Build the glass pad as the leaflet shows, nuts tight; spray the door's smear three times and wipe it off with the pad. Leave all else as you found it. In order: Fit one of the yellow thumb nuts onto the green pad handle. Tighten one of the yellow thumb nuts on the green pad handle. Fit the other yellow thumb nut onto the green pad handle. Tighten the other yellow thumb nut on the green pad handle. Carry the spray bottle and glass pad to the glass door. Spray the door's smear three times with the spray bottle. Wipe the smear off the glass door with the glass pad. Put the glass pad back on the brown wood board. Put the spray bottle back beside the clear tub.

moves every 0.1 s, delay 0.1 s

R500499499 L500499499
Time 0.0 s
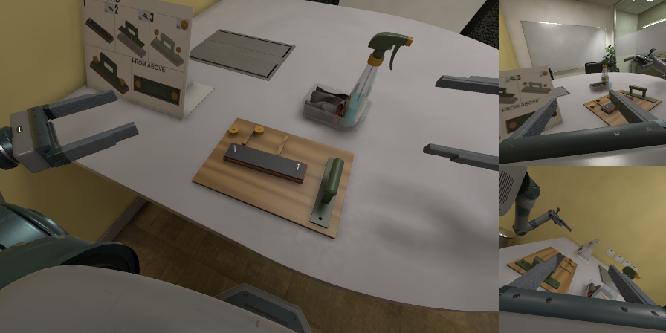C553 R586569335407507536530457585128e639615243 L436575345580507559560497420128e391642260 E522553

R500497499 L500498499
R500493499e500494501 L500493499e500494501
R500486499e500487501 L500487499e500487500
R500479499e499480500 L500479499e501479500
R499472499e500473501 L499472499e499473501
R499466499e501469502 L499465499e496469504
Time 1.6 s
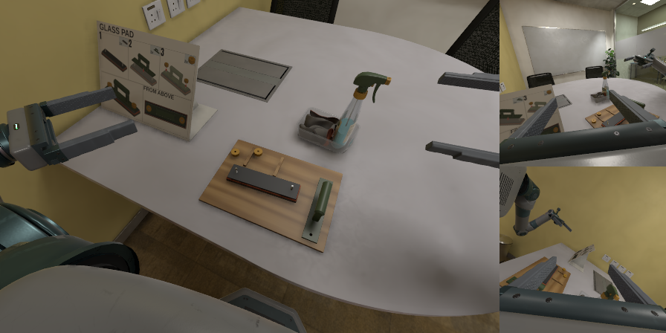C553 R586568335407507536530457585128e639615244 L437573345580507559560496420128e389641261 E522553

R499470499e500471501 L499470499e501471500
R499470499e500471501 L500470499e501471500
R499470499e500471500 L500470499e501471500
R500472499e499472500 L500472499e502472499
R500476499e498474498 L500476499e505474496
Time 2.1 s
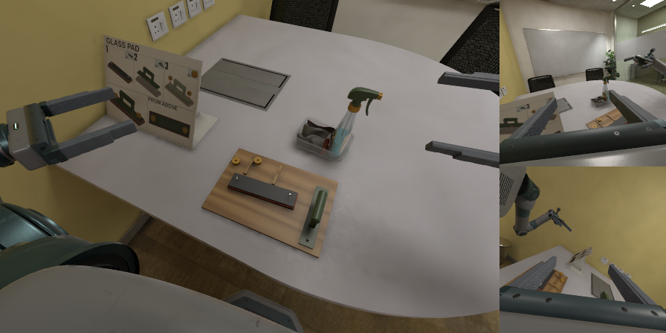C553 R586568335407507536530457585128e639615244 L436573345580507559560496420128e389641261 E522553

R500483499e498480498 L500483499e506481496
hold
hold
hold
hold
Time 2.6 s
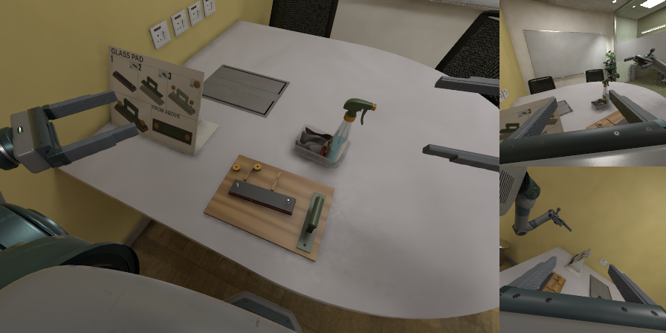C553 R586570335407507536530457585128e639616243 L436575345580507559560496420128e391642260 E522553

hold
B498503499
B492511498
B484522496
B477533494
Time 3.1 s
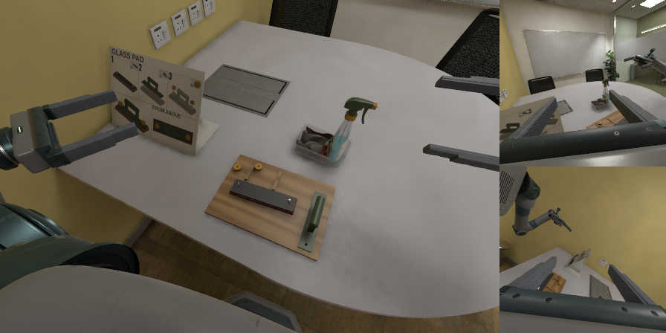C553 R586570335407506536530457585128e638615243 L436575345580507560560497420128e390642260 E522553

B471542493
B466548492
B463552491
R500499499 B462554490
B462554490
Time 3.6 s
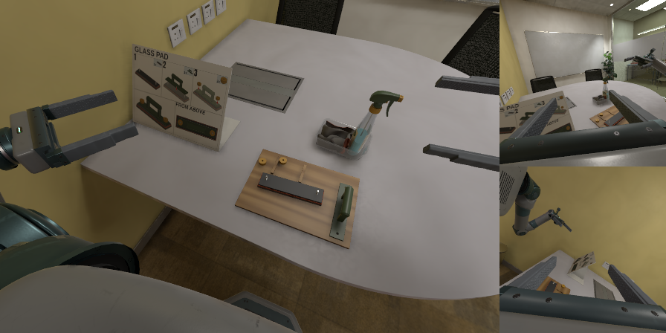C553 R586570335407507536530457585128e642615245 L436575345580507560560496420128e394642260 E522553

B464552490
B467547491
B472540493
B478532495
B485522496
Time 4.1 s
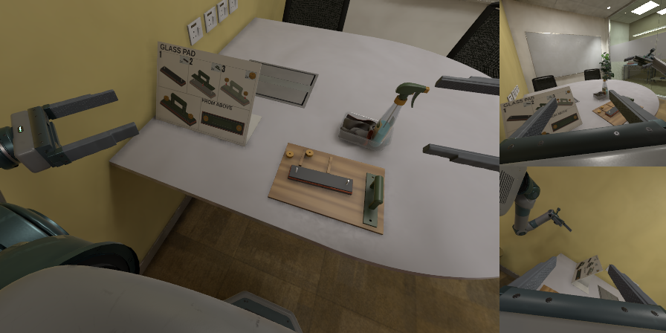C553 R587569335407507537530457585128e642616244 L437575345580507559560496420128e394642261 E522553

B492511498
hold
hold
hold
hold
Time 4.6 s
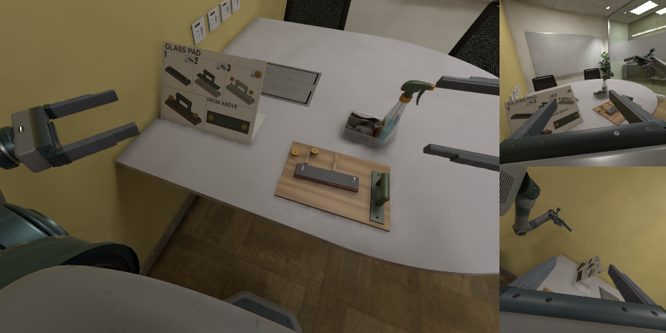C553 R586570335407507537530457585128e638615243 L437575345580507559560497420128e390642260 E522553

hold
hold
hold
hold
R501505499496502500460 L508496500497503499460
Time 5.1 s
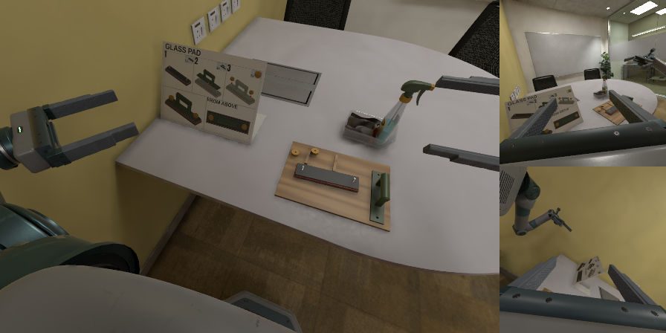C553 R586570335407507536530457585128e639615243 L437575345580507559560496420128e391642260 E522553

R502511500492505499460 L517493500492507497460
R505524502483510498460 L535487502484514495460
R508535503476514498468 L551481504477520493460
R512547504468520498500 L567475505469526493463
R514554505464524498500 L576471505463530494500
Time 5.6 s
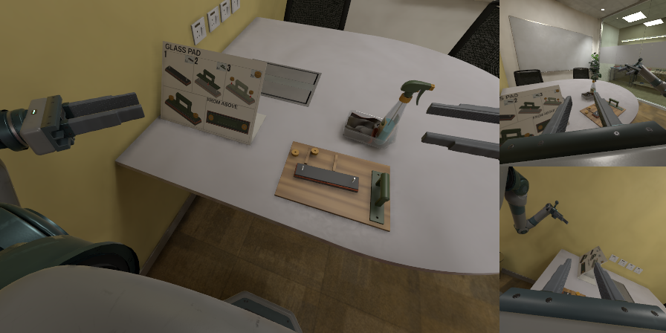C553 R588577336411516544539472588057e641614238 L448571346589511545547479414046e384637268 E522553

R515555504465526499500 L576471505461530496500
R514551503468525500500 L570473504463527499500
R514547502472525501500 L563475504466524501500
R512541502476523501500 L554478505469519503500
R511536501479521501500 L546481507472515504500
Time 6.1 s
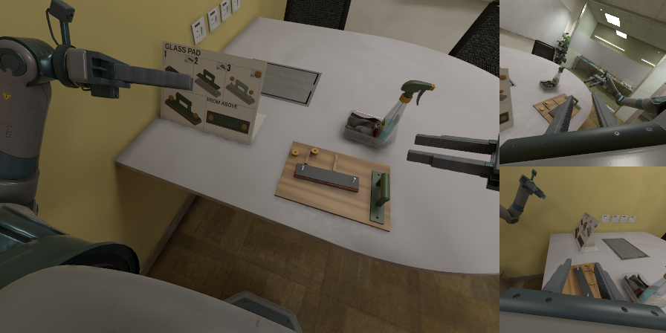C553 R593597338429539558566509575057e648609224 L475561348598519501513437423046e370612301 E522553

R510533501482520502500 L540483509474512506500e509451557
R510531501483520502500 L537485510476511506500e523465556
R510533501483522502500 L537485516473508509500e541479560
R512537501482525502500 L539486523470505513500e558489564
R513541502481528503500 L541486530466502517500e564484564
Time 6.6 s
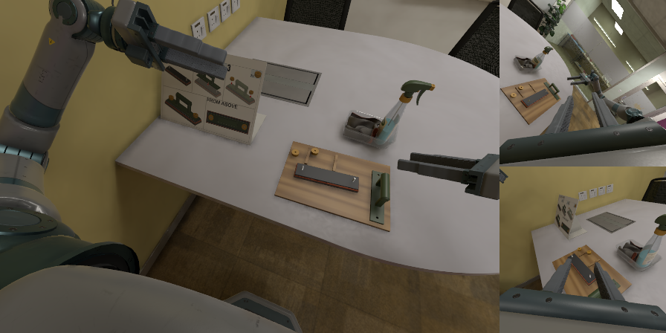C553 R597611339445553564583527549057e650606218 L491555353595523477509415449046e375595325 E522553

R515547502480534504500e490516501 L544489540461497523500e561469562
R517553502479539505500 L545494548457491530500e558454558
R518554501481542505500 L544507550458485535500e552450550
R517551500483540505500 L541521546462481538500e548454541
R514541500487534504500 L537541536469479538500
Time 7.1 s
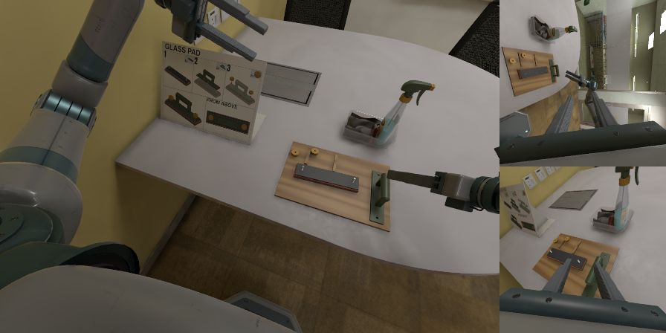C553 R603630340472569567592539499057e646611218 L508554369586539467541409500046e398584348 E522553

R511530499491526503500 L533557525476478538500
R506517499495516502500 L530570517482477537500
R503508499 L528576513486476536500
R501503499499504500500 L527579511489475535500
L527579510491474534500
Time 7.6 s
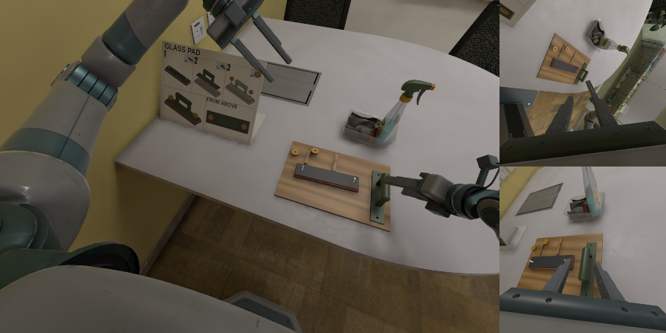C553 R606640340488575566586540469057e640619220 L520577378568568472572444541046e411573357 E522553

L527579510493473533500
L526578510494472532500
L526577509496471531500
L525577509498470531500
L525576510501469530500
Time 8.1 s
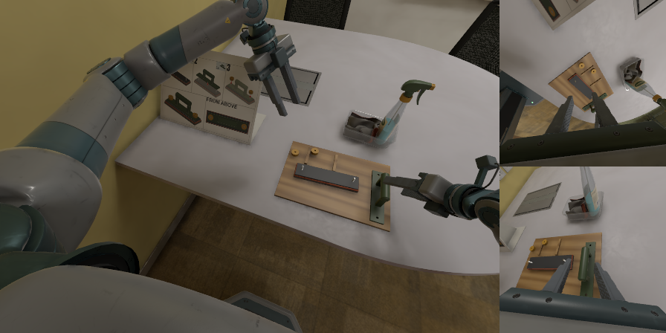C553 R606640340489575565586540468057e640620221 L531607383541590484568482571046e427573361 E522553

L525575510503468529500
L523570509504469527500
L521563508505472524500
L516549506505477519500
L511536504505483513500
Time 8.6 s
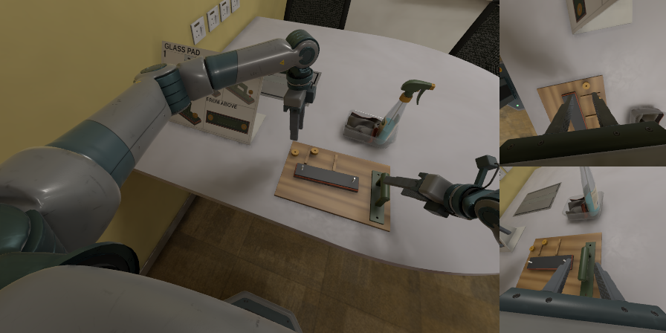C553 R606640340489575565586540468057e639620221 L540635387509599496538500593046e451576362 E522553

L506521502504490508500
hold
hold
hold
hold
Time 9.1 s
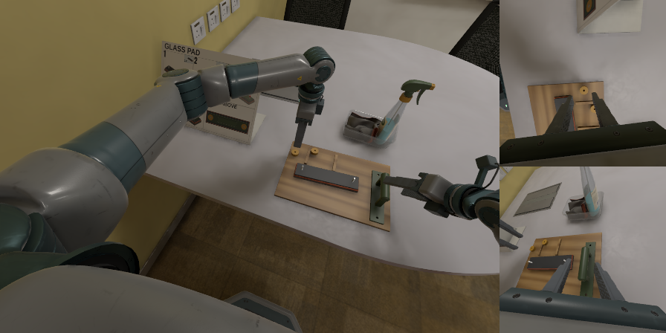C553 R606640340489575565586540468057e639620221 L543643388500600500526500596046e462578361 E522553

hold
hold
hold
R498498499 L498498499
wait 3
R498502502 L499504500
R498507505 L499509500
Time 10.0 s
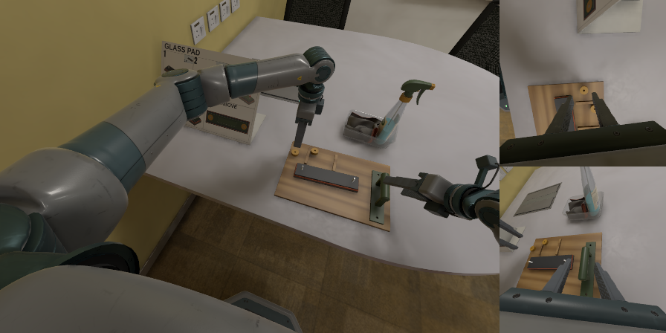C553 R606640340489575565586540468057e639620221 L542642387500600500527500596046e461578361 E522553

R497515510500499500500 L499519501
R496521514 L498527501
R495527517 L498534502499500500500
R495529519 L498537502
R495527518 L499534501
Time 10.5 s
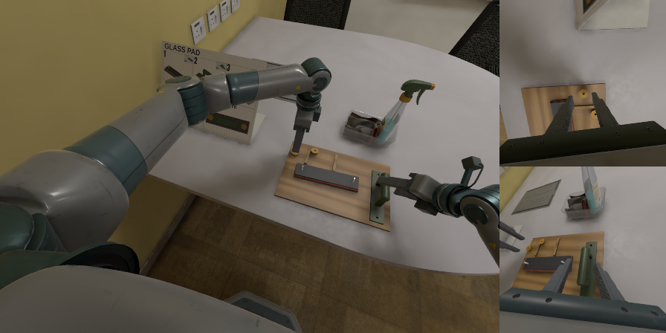C553 R605647344488575565586540469057e637623223 L542651388500600500527500596046e462582360 E522553

R496522515500500500500 L499528500
R497514511 L499520499
R498508507 L499512500
hold
R498501502
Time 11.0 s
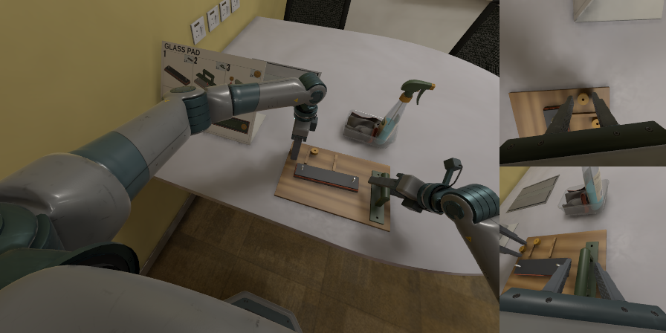C553 R604655349488575565586540469057e633627226 L542661388500600499527501596046e463587358 E522553

hold
L499500499
hold
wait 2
R499499499500500500460 L499499499500500499460
R499499499500500500460 L499499499500500499460
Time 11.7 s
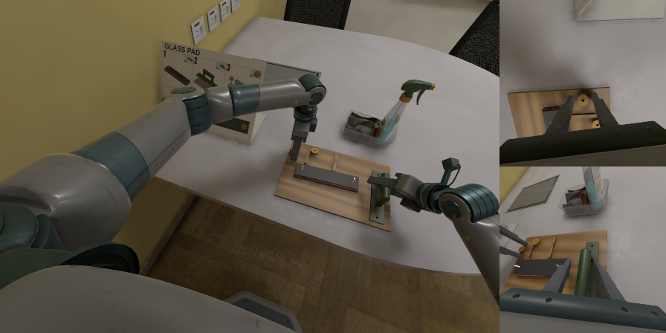C553 R604655350488575565586540469057e632627227 L542661388500600499526501596046e463587358 E522553

R499499499500500500460 L499499500500500500463
R499499499500500500490
R499498499500500500490 L499498500
R499497499500500500490 L499497499
R499495499 L499493499
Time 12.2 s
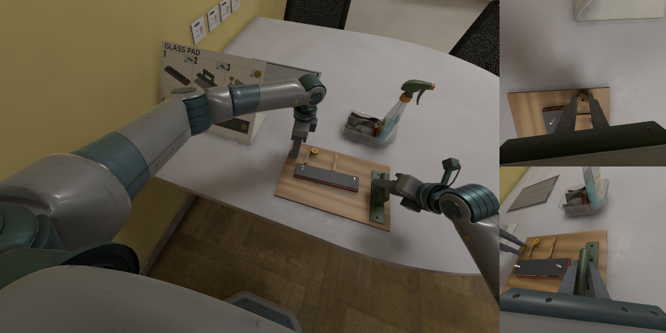C553 R604655350488575565586541469024e632627226 L542661389500600499527501596026e463587358 E522553

R498488500 L498485499
R496480501 L498474498
R493469502500499499500 L497461496
R489462503499497499500 L496451492
R484460505498492498500 L490448482500500500500
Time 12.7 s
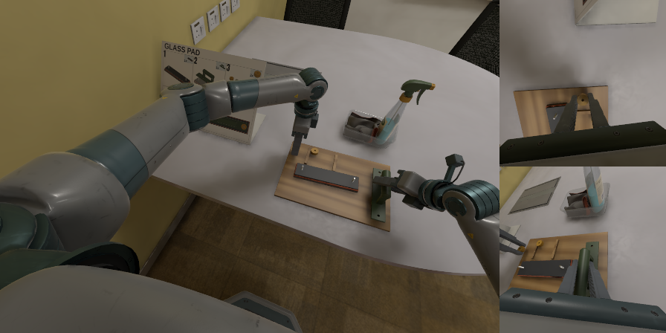C553 R603650350488575565586541469024e633626228 L542655388500600500526500596026e462584359 E522553

R478463506496485497500 L485453472
R472473507494476496500 L480464464
R467482508492467495500 L479477460
R464491508491459495500 L481488465
R463496507491454495500 L485495472
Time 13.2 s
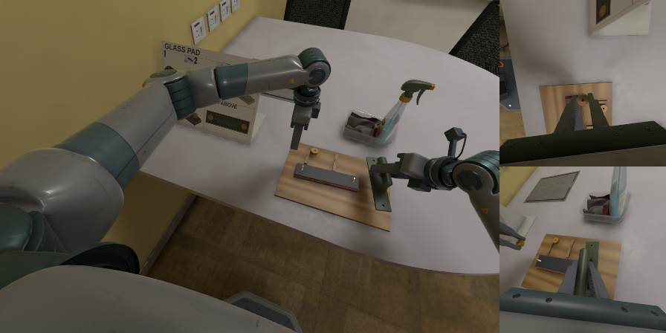C553 R595638353478579557592535486024e637618241 L537639379500600501526499596026e454579362 E522553

R462498507493452497500 L490498482
R461498506495451499500
R461497506497451502500
R462497506498450505500
R462496506500451508500
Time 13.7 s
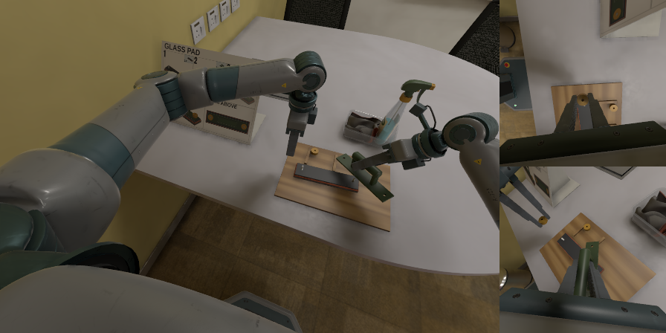C553 R581638355454585527585533541024e635609260 L534638372500600500526500596026e450580361 E522553

R463497506501452510500
R465500506503458510500
R467503506503464509500
R472507505503474507500
R477510505502483505500
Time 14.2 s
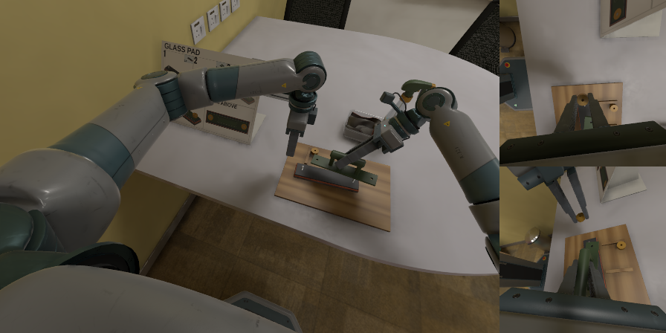C553 R567638358438578494542540581024e624603280 L534638371500600500526500596026e450580361 E522553

R484511504
R489509502
R494505501
R497503500
hold
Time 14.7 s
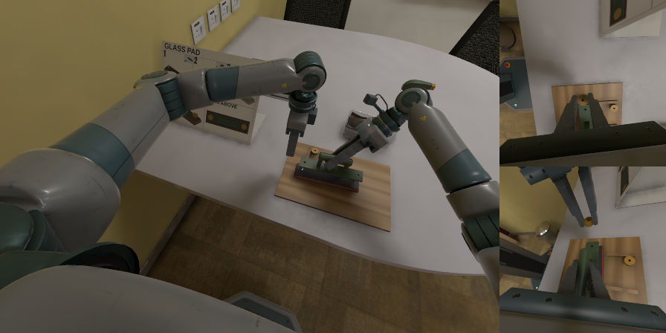C553 R561642360436575486528540587024e617603286 L534638371500600500526500596026e450580361 E522553

R499500499500499500500
R500499499
hold
hold
hold
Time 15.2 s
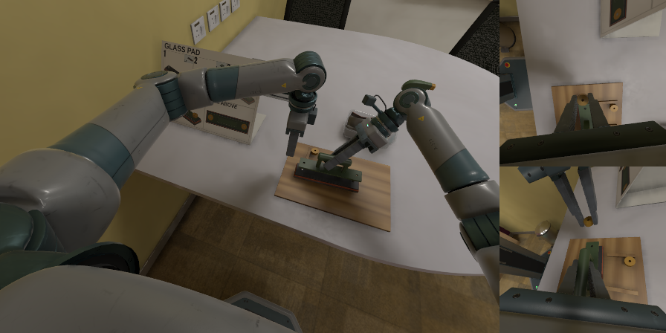C553 R561642360436575485527540587024e617603286 L534638371500600500526500596026e450580361 E522553

hold
L500499499
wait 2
R500499498 L502499498
R500500498 L503499498501501500500
R500502498499501501500 L506500497501503500500
R500503499 L508500496501505500500
R499505499e492504503 L511500495500507500500
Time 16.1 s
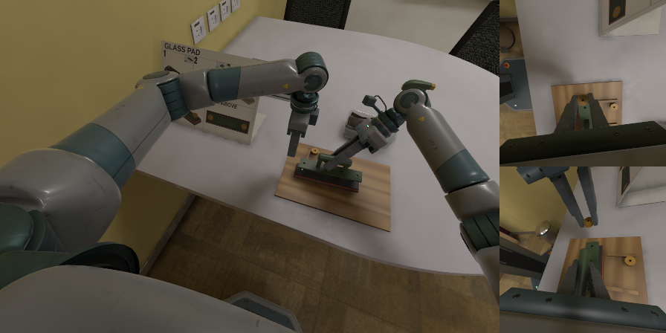C553 R561643360435575485527541587024e617603286 L535638371500600500528500596026e451580361 E522553

R499507499499500500500e492504503 L513500495500508500500
R499510499499500500500 L514501495500509500500
R499512499 L515501494500510500500
R499513499 L515501494500510500500
R500514499 L515500494500509499500
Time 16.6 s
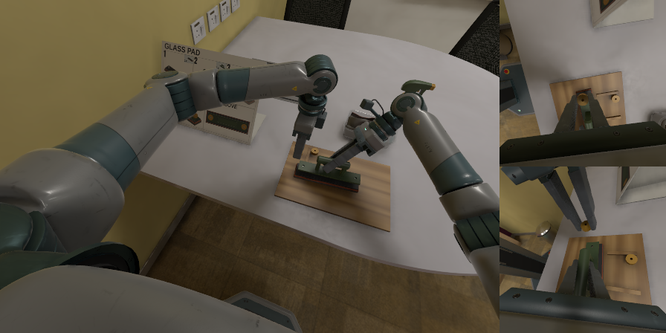C553 R560646360435575484528542586024e615605286 L540639369500600500539500592026e456580361 E522553

R501514499 L514501495500508499500
R501512499 L513501497500507500500
L510500496500506500500
R500503499 L506499496501505500500
L503499498
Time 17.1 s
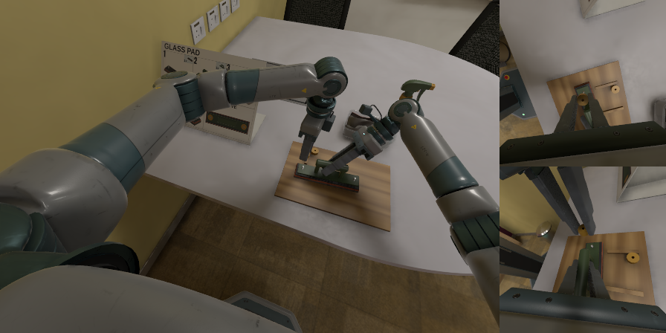C553 R560650360434573484526543587024e614607286 L545639368500600500548500588026e460579360 E522553

hold
hold
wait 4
L498499500
hold
hold
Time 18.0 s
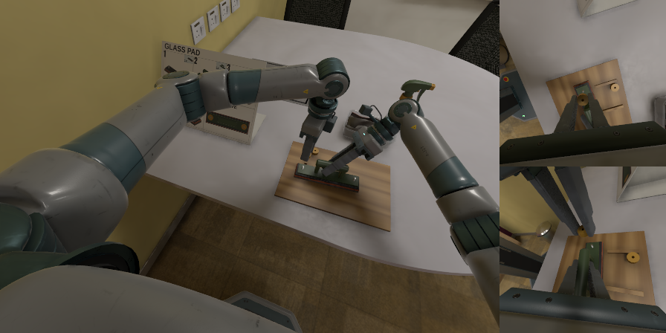C553 R561650360434573484526543587024e614607286 L546639368500600501550500587026e461579360 E522553

hold
hold
R499502500500501498516 L500503500499498500500
L500508500499496500500
L500515500499493500500
R499498499501500500500 L500521499500490500500
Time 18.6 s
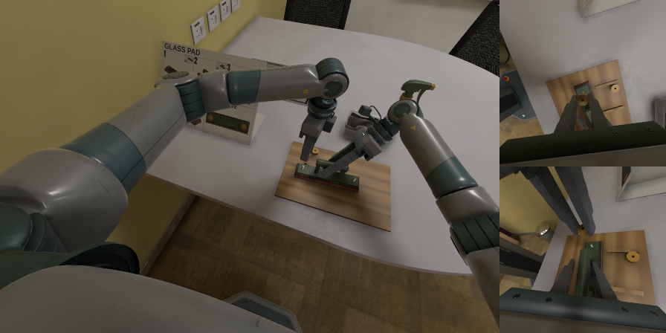C553 R560651360434574484527543586040e614607286 L546640368500600500548500588026e461580360 E522553

R500498499503500501500 L500526499500488500500
R499498500506501502500 L500527499500488500500
R499499502509501503500 L500525500500491500500
R498498503512502505500 L500521500
R498498503515502506500 L500515499
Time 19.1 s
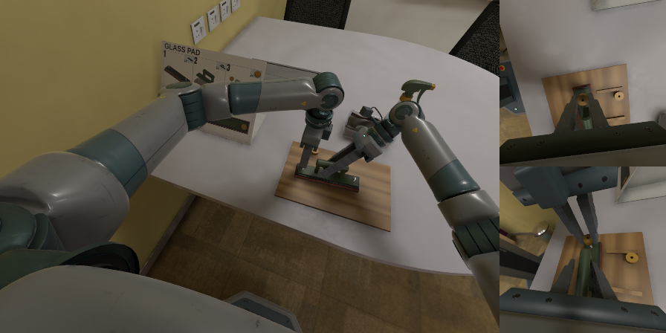C553 R560651360433574488527539588040e616608283 L546649368500600499536501593026e462585358 E522553

R499499503516502507500 L500512499
R499498504517502507500 L499509499500499499500
R499499504517503506500 L499510499
R499498505518503506500 L499510499
R499498505518503506500
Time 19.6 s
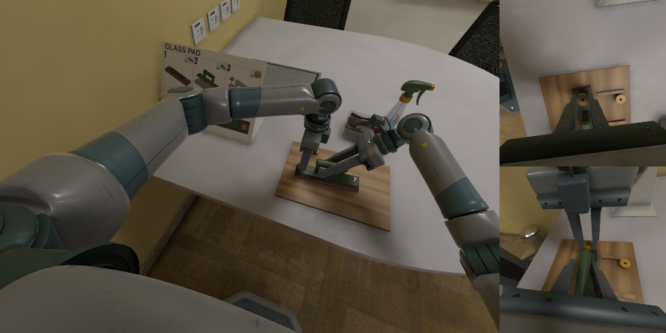C553 R560650362427569505527522594040e619615275 L546653369501600500533500594026e462587358 E522553

R499498504517503505500 L500505499
R499497502515503505500 L500500499501500500500
R498497502512502504500
R499498501509501503500
R499499501
